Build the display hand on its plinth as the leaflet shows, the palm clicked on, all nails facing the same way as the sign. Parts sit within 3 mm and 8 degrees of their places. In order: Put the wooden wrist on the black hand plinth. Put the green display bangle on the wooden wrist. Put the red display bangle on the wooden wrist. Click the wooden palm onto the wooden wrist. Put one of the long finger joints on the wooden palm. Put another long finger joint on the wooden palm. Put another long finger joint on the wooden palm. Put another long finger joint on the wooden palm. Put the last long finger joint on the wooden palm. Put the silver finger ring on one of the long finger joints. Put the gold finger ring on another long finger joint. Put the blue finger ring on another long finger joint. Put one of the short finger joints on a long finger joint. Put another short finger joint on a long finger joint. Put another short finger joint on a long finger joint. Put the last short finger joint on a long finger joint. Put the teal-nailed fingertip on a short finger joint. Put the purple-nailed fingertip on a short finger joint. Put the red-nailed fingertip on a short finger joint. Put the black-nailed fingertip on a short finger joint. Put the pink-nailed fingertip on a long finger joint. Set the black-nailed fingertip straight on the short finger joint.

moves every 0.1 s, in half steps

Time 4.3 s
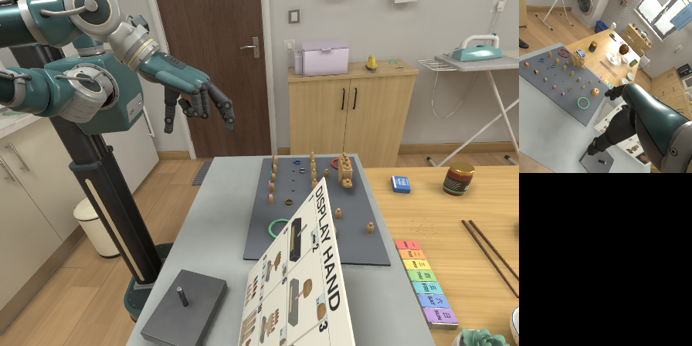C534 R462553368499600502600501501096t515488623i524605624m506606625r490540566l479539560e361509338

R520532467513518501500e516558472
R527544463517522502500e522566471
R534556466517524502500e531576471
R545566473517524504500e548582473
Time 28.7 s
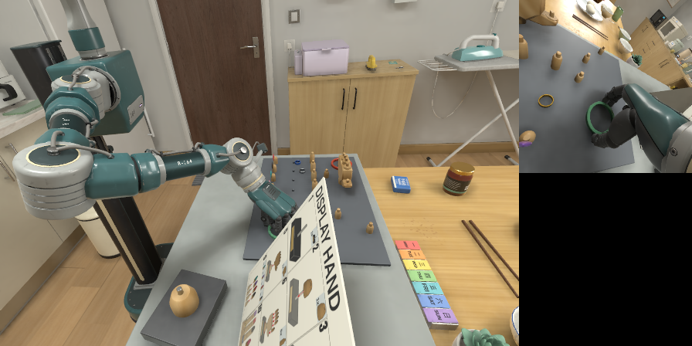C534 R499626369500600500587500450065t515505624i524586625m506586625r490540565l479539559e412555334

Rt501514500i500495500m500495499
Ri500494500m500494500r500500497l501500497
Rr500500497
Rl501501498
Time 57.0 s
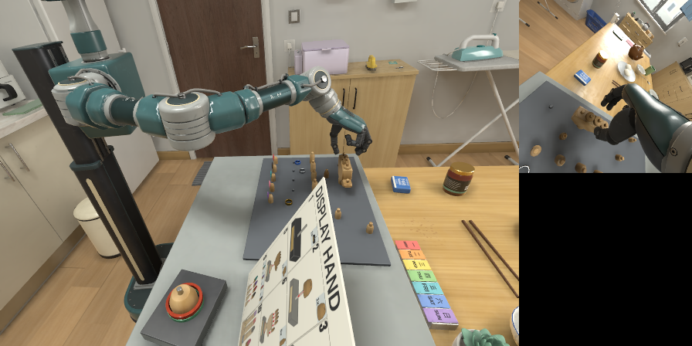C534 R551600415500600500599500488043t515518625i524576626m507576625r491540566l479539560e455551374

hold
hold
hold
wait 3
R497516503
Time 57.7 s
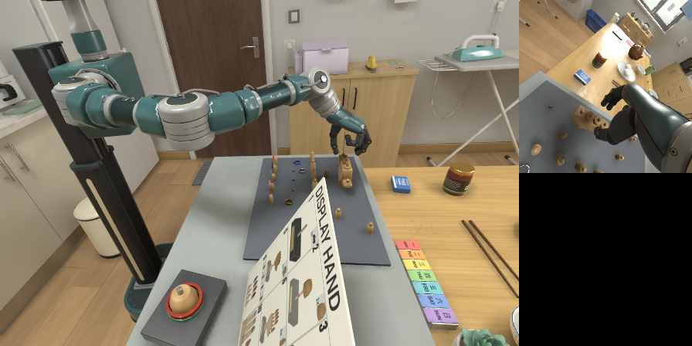C534 R551600414500600500599500487043t515518625i524576626m507576625r491540566l479539560e455551373

R497536503
R497550500
R497550500
R497542503
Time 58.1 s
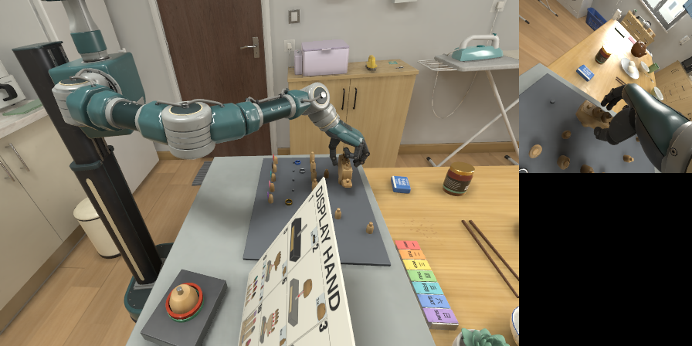C534 R551610414500600500599500487043t515518625i524576626m507576625r491540566l479539560e455556374

R497532503
R497518503
hold
Rr499500501
hold
Rt500503500i500497500m500497500
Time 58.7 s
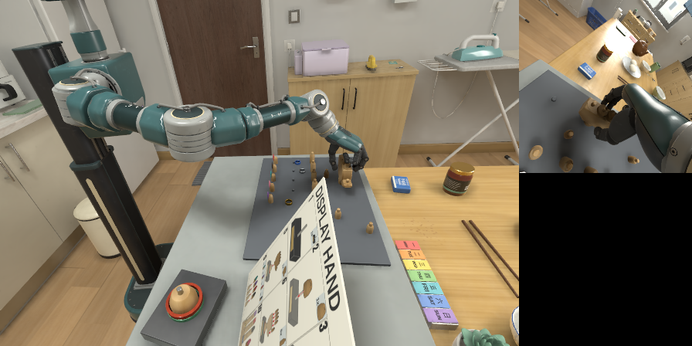C534 R551614414500600500599500487043t515518625i524576626m507576625r490540566l479539560e455558374

Rt500505500i500495500m500495500
Rt500505500i500495500
Rt500505500i500495500m500495500
Rt500504500i500495500m500495500
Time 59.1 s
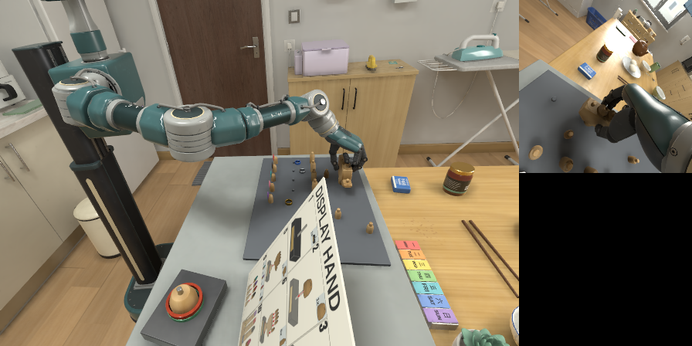C534 R551614414500600500599500487031t515523625i524570626m507570625r490540566l479539560e455558374

Rt500504500i500495500m500495500
Rt500505500i500494500m500495500
Rt500505500i500497500m499500500
Rt500501499m500499499
Rt501508497i499496498m500496498r500500499l500500499
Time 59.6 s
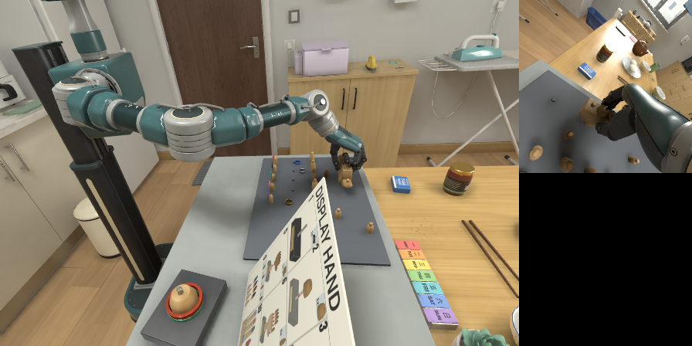C534 R551614414500600500599500487025t515526625i524567626m506567625r490540566l479539560e455558374

Rt501515495i499492497m500492497r500500497l501500497
Rt502519495i499490497m499490497
Ri499491498m499492497r500500497l501500497
Rr500500497
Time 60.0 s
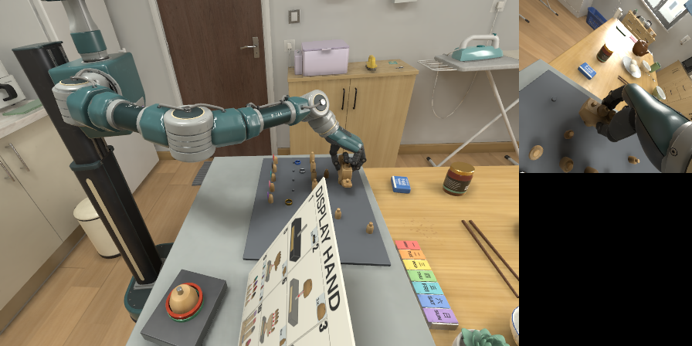C534 R551614414500600500599500487023t515528624i524566625m506566625r490540563l479539557e455558374

Rl501500498
Rr500501497l500500498
hold
R497496500r500501497l500500498
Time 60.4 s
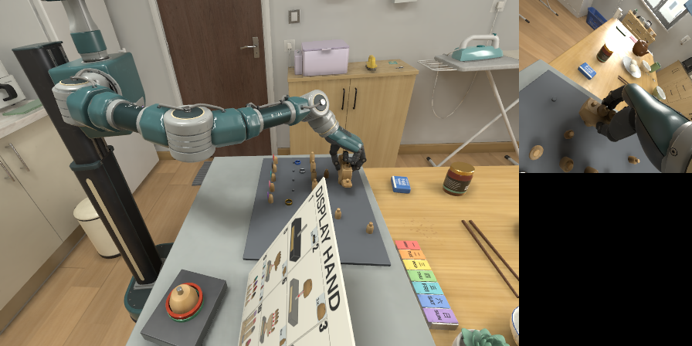C534 R551614414500600500599500487023t515528624i524566625m506566625r490541559l479540554e455558374

R497480500
R494460498t501517495r500501498l501501498
R479442484e487472473
R458438466e477468451
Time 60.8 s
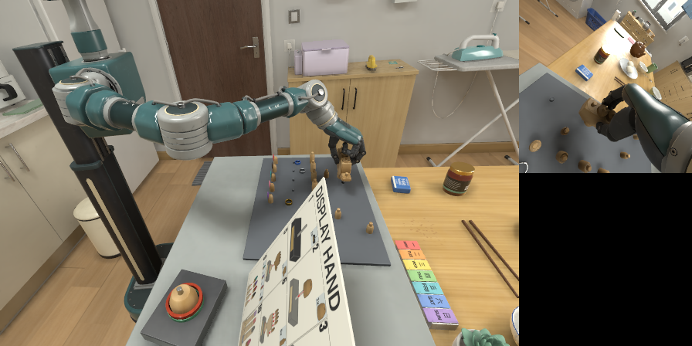C534 R548606412500600500599500488023t515528624i524566625m506566625r490541557l479540552e454555371

R438448446500504500500r500501499l500501499e457476431
R426466433500506500500e443490422
R420476428500506500500e436490421
R417488428499506502500e432492425
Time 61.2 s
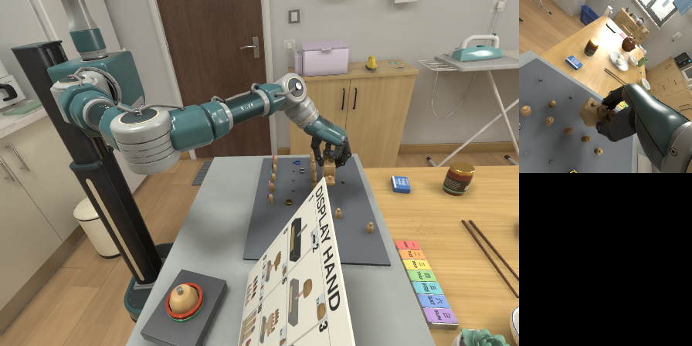C534 R532599397501600500599499483023t515528624i524566625m506566625r490542556l479541551e442551354

R420486428
R418484426502504501500
R417486425502506501500
R418486426499506502500
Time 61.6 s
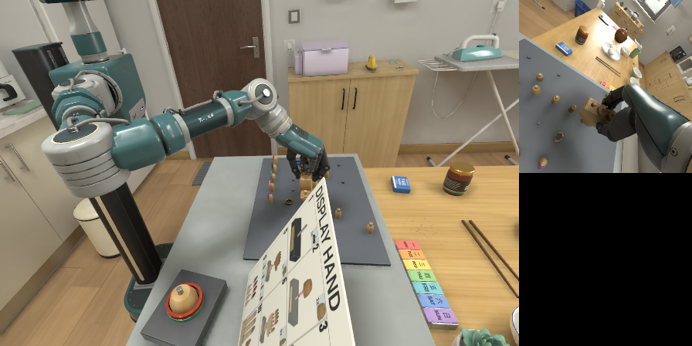C534 R515596381501600500598499480023t515528624i524566625m506566625r490542556l479541551e424550340

R420488428499506502500
R418488426502506501500
R418486426502506501500e401490464
R418486426499506502500
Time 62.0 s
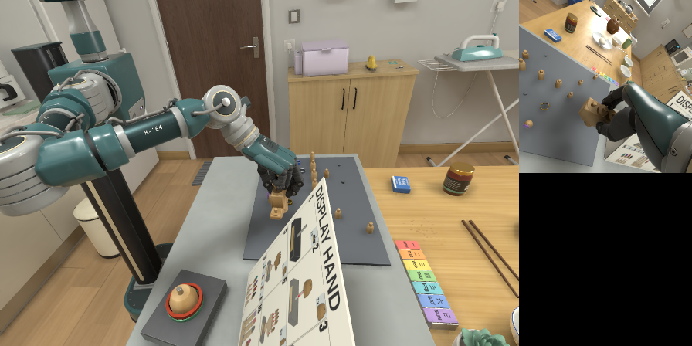C534 R497594365501600500597499475023t515528624i524566625m506566625r490542556l479541551e403549331

R418488429499504502500
R418488426500504500500
R418486426500506500500
R418486426500506500500
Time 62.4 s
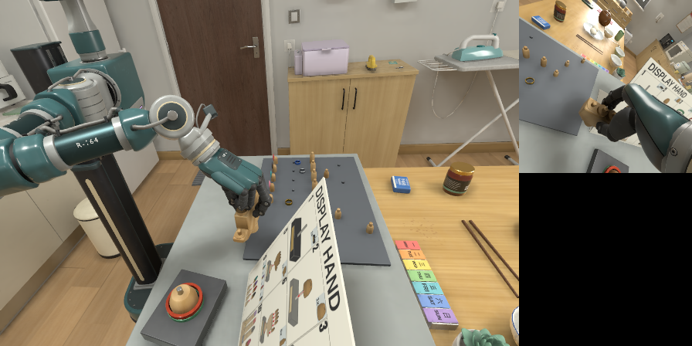C534 R480591349501600500596499471023t515528624i524566625m506566625r490542556l479541551e381548327

R420486428500506500500e401500504
R418486429502506501500e403504511
R417486428500506503500e408502518
R418488426499506502500e414504520
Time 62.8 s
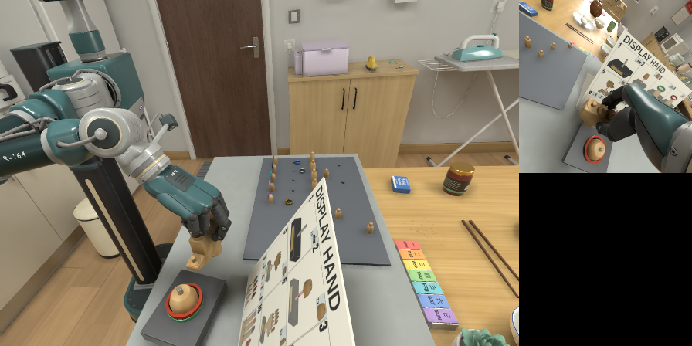C534 R462589333500600500594500467023t515528624i524566625m506566625r490542556l479541551e359548330

R421492429
R427498434500502500500
R447516454
R473532476i498490497r499501500
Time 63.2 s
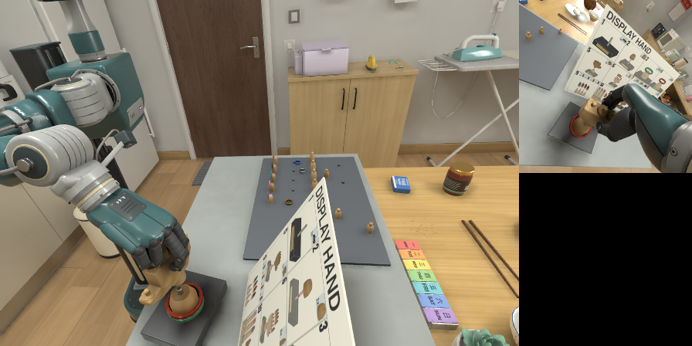C534 R449590321501600500594499466023t515528624i524566625m506566625r490542556l479541551e344548335

R491524492
R497508500
hold
hold
hold
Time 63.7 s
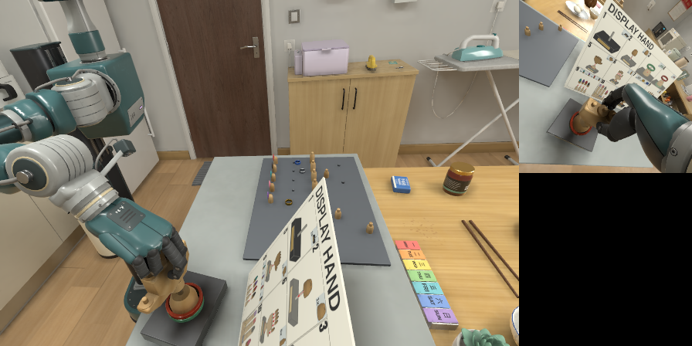C534 R448593320500600500594500466023t515528624i523566625m506566625r490543556l478541551e343548336

hold
R503500503
hold
R503498503
hold
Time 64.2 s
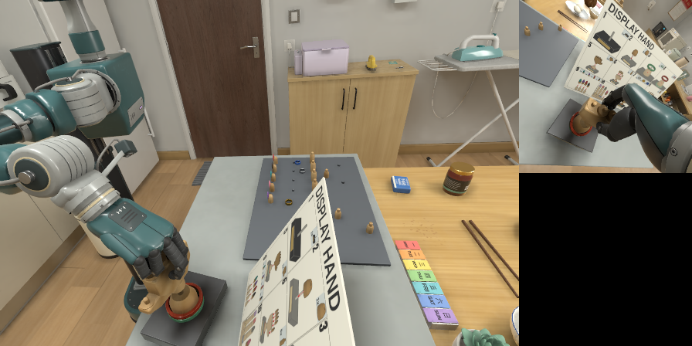C534 R449593320500600500594500466023t515528624i523566625m506566625r490543556l478541551e343548336

R500498503
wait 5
R500500503
R502502504502498501500
R502506504502496501500
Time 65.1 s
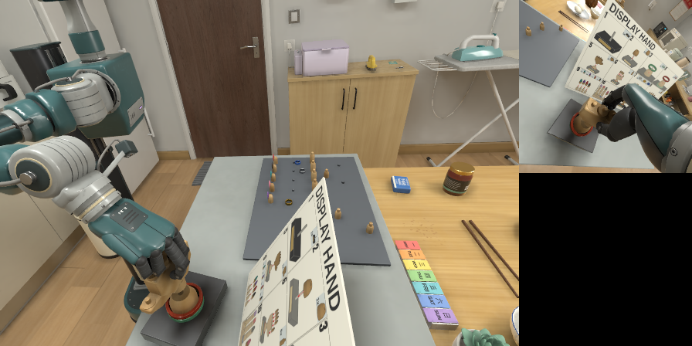C534 R449593320500600500594500466023t515528624i523566625m506566625r490543556l478541551e344548335

R502506501
R500504500
R502504501
R500506503
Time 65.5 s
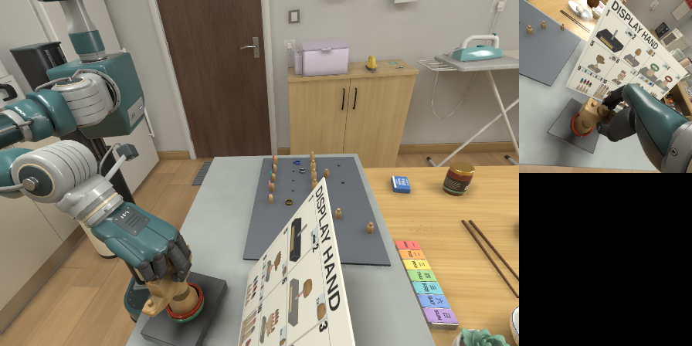C534 R449595320500600501595500467023t515528624i523566625m506566625r490543556l478541551e344548335

R500506503
R499508502e501508498
R500510503
R500508503
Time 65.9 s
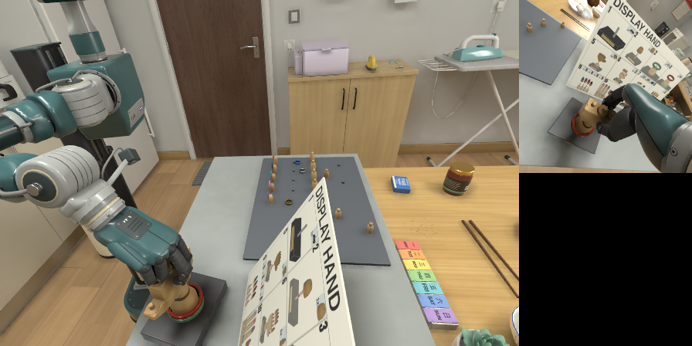C534 R449597320500600501595500467023t515528624i523566625m506566625r490543556l478541551e344549335

R500506503
R500504503
R500502503
R500502503
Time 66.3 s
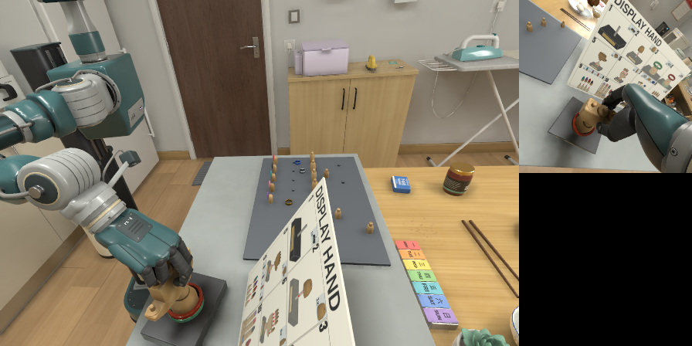C534 R449598320500600501595500467023t514528624i523565625m506566625r490543556l478541551e344549335

R500502503
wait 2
Rt502528490i499485495m500488496
Rt504539482i498479492m500482493
R500504503t505540481i497478492m499481492
R500508503t505541481m499481492
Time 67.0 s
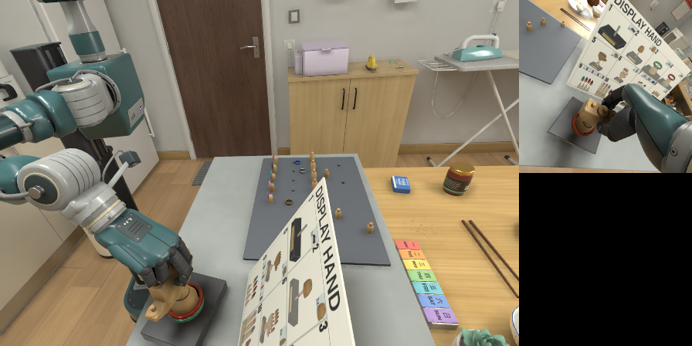C534 R449598320500600501595500467021t514528624i524565625m507565625r490543556l478541551e344549335

R500512503
R502514501i498478491m499480491
R502518501
R502522501
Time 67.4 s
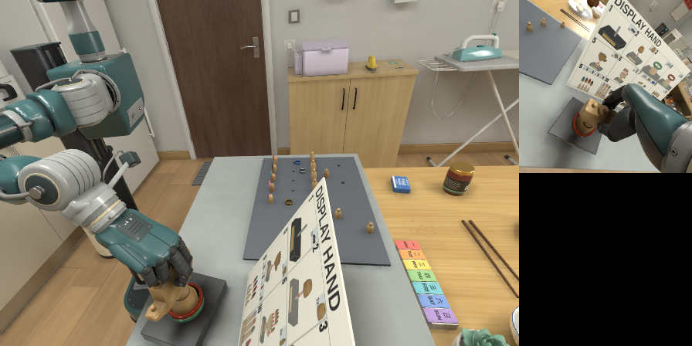C534 R449599320501600500595499467021t513528624i522564625m505565625r490543556l478541551e344549335

R500526500
R500528500
R500528500
R500528500t507541480i498479492
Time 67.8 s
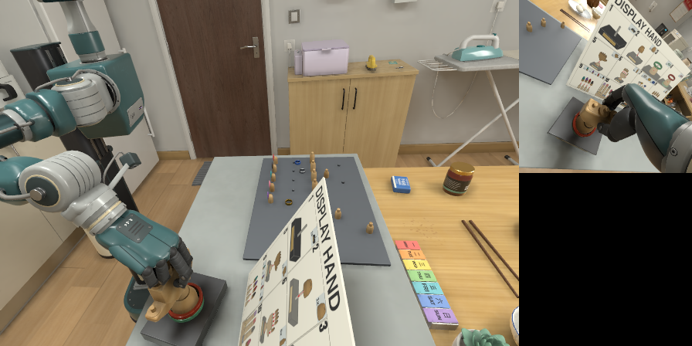C534 R449599320501600500595499467021t513528624i522564625m505565624r490543556l478541551e344549335

R503500500502500501500
R502500501
hold
Ri499481493
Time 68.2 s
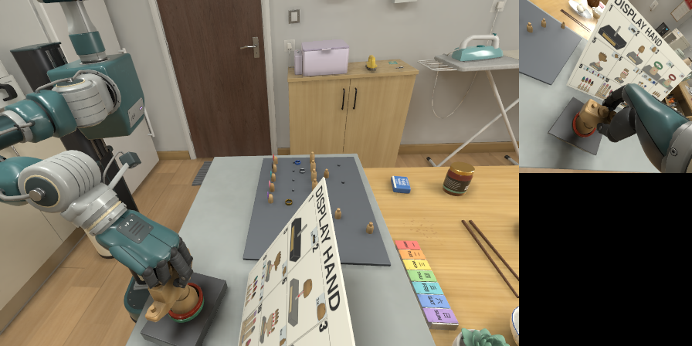C534 R449599320501600501595500468021t513527624i522563625m505564624r490543556l478541551e344549335

R500502503499500502500
hold
R500502503
R500500503
R500498503
hold
